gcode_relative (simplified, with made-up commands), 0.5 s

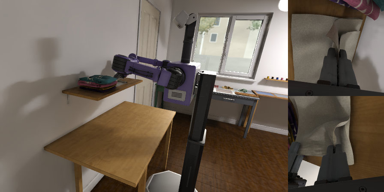R 593 -104 388, 10 64 -76, 2 -76 -65, 2. L 586 35 387, 73 5 -68, 68 3 73, 7. Base. Camera -125 1087 638, 37 -88 -29, -91 -41 7

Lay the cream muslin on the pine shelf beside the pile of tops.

T1 G91 G1 X-4.9 Y1.4 Z-3.6 A-0.4 B-0.1 C1.3 S0.0
T2 G91 G1 X-4.8 Y1.3 Z-2.9 A0.0 B-0.5 C0.0 S4.2
